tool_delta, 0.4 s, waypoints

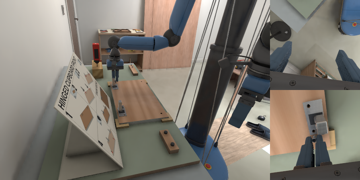R -104 416 859, 0 100 1, -97 0 -24, 10. L 315 264 349, -4 100 0, 68 3 74, 94. Base. Camera 483, 2 49 87, 100 -4 0

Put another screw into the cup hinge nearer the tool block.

R503499500500500500490 L500501500 B500500500
